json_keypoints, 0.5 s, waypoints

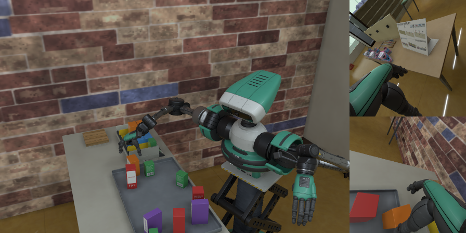R 435 -469 982, 2 -3 -100, 55 -84 4, 94, tips 15 -8 124, 24 101 125, 6 101 126, -10 40 66, -22 40 59. L 299 402 1086, -1 1 -100, -87 -50 0, 96, tips 15 12 123, 21 -106 124, 4 -106 125, -13 -107 122, -28 -104 102. Base. Camera 1226 781 1914, -60 -67 -44, -75 67 0
{"right": {"points": [433.1, -465.3, 1101.5, 404.4, -421.2, 979.6, 466.4, -516.6, 983.6], "thumb": [14.8, -7.8, 124.1], "index": [23.5, 101.0, 125.1], "middle": [5.9, 101.0, 125.7], "ring": [-10.1, 40.2, 65.8], "little": [-21.6, 39.7, 58.8]}, "left": {"points": [300.4, 400.2, 1205.8, 249.1, 372.9, 1085.9, 349.6, 430.9, 1085.8], "thumb": [15.0, 12.0, 123.1], "index": [21.1, -105.7, 124.2], "middle": [4.0, -106.2, 125.3], "ring": [-12.5, -106.9, 121.5], "little": [-28.1, -104.4, 102.2]}, "base": [0.0, 0.0, 0.000]}

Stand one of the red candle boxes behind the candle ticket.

{"right": {"points": [491.0, -320.1, 1106.3, 440.7, -300.3, 984.9, 545.8, -344.6, 987.7], "thumb": [14.9, -7.4, 124.0], "index": [23.6, 100.7, 124.9], "middle": [6.0, 100.8, 125.7], "ring": [-10.1, 40.3, 66.0], "little": [-20.6, 38.6, 59.8]}, "left": {"points": [300.4, 400.4, 1205.8, 249.2, 373.0, 1085.8, 349.6, 431.0, 1085.8]}, "base": [0.1, 0.1, 0.000]}
